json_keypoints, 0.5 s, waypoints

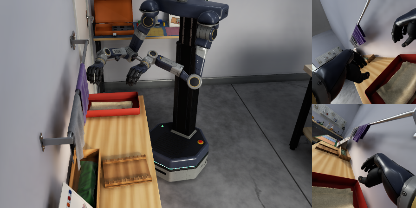R 606 -212 172, 56 34 -76, 72 24 65, 23, tips 15 28 124, 21 66 126, 4 66 125, -12 66 121, -28 68 109. L 502 -52 173, 65 -2 -76, -75 -15 -64, 22, tips 15 -28 124, 21 -66 125, 4 -66 125, -12 -66 121, -28 -68 109. Base. Camera 1738 962 1057, -70 -47 -54, -56 83 1
{"right": {"points": [538.9, -253.4, 262.5, 590.3, -217.6, 158.0, 621.5, -207.2, 185.7], "thumb": [15.3, 27.7, 124.5], "index": [20.9, 65.9, 125.7], "middle": [3.7, 65.6, 125.1], "ring": [-12.4, 66.0, 121.3], "little": [-27.7, 68.2, 108.9]}, "left": {"points": [423.3, -50.3, 264.1, 485.8, -55.3, 159.6, 517.4, -49.1, 186.7], "thumb": [15.1, -28.5, 124.4], "index": [20.9, -65.6, 125.4], "middle": [3.9, -65.5, 125.0], "ring": [-12.4, -65.9, 121.5], "little": [-27.8, -67.5, 109.3]}, "base": [0.0, 0.0, 0.000]}

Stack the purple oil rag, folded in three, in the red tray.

{"right": {"points": [539.5, -252.0, 262.5, 590.8, -216.4, 157.8, 622.1, -205.9, 185.6], "thumb": [15.3, 27.9, 124.5], "index": [21.0, 66.4, 125.4], "middle": [3.7, 65.8, 124.9], "ring": [-12.5, 66.1, 121.3], "little": [-27.8, 68.0, 108.8]}, "left": {"points": [423.8, -48.9, 263.9, 486.3, -54.0, 159.4, 517.8, -47.9, 186.4], "thumb": [15.1, -28.0, 124.4], "index": [20.9, -65.7, 125.3], "middle": [3.8, -65.6, 125.0], "ring": [-12.9, -65.9, 122.0], "little": [-27.6, -67.6, 109.3]}, "base": [47.8, 122.3, -0.151]}
